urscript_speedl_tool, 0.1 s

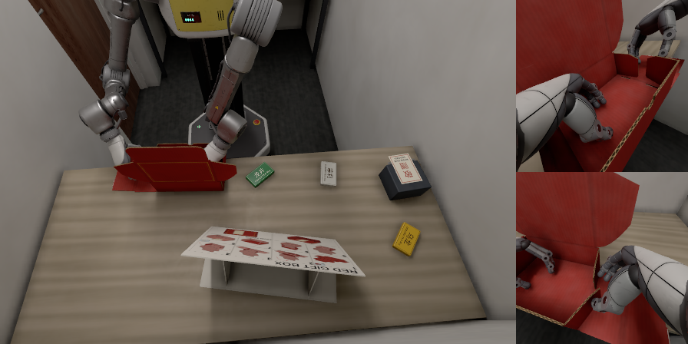R -406 842 495, 55 83 11, 0 13 -99, 46, tips 13 19 134, 24 81 135, 6 81 135, -11 81 131. L -225 876 501, -36 93 11, 47 8 88, 50, tips 13 -18 134, 25 -83 135, 6 -84 135, -11 -84 131. Base. Camera 899, -1 88 48, 100 1 0

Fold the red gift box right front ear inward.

speedl(in_tool([0.117, -0.024, 0.092, 0.18, -0.04, 0.43]), a=5) # right
rq_move(149) # right
set_thumb([0.000, 0.000, 0.000]) # right
set_index([0.000, 0.000, 0.000]) # right
set_middle([0.000, 0.000, 0.000]) # right
set_ring([0.000, 0.000, 0.000]) # right
speedl(in_tool([0.000, 0.000, 0.000, 0.00, 0.00, 0.00]), a=5) # left
rq_move(133) # left
set_thumb([0.000, 0.000, 0.000]) # left
set_index([0.000, 0.000, 0.000]) # left
set_middle([0.000, 0.000, 0.000]) # left
set_ring([0.000, 0.000, 0.000]) # left
set_base([0.000, 0.000, 0.00])
